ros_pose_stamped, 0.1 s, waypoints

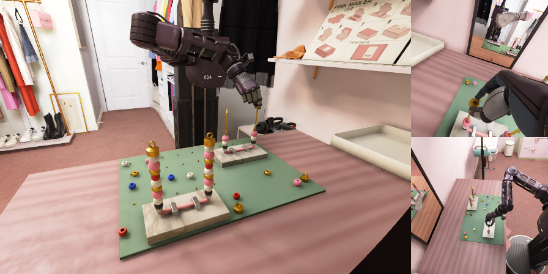R 468 -5 199, 8 41 -91, 98 -18 0, 8, tips 13 25 104, 13 52 106, 6 38 52, -8 36 47, -18 35 43. Base. Camera 992 -435 370, -83 38 -41, 41 91 1
pose: {position: {x: 0.4681, y: -0.0046, z: 0.1990}, orientation: {x: -0.750, y: -0.626, z: -0.164, w: 0.136}}
gripper: {position: 0.0078}
thumb: {thumb_x: 0.0131, thumb_y: 0.0247, thumb_z: 0.1043}
index: {index_x: 0.0131, index_y: 0.0521, index_z: 0.1055}
middle: {middle_x: 0.0058, middle_y: 0.0381, middle_z: 0.0523}
ring: {ring_x: -0.0082, ring_y: 0.0363, ring_z: 0.0470}
little: {little_x: -0.0184, little_y: 0.0348, little_z: 0.0426}
base: {forward: 0.0000, left: 0.0000, turn_left: 0.000}

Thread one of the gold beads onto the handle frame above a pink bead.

pose: {position: {x: 0.4676, y: -0.0038, z: 0.1536}, orientation: {x: -0.750, y: -0.626, z: -0.163, w: 0.136}}
gripper: {position: 0.0000}
thumb: {thumb_x: 0.0134, thumb_y: 0.0351, thumb_z: 0.1016}
index: {index_x: 0.0149, index_y: 0.0428, index_z: 0.1025}
middle: {middle_x: 0.0057, middle_y: 0.0371, middle_z: 0.0531}
ring: {ring_x: -0.0083, ring_y: 0.0361, ring_z: 0.0469}
little: {little_x: -0.0179, little_y: 0.0339, little_z: 0.0433}
base: {forward: -0.0004, left: 0.0002, turn_left: 0.000}
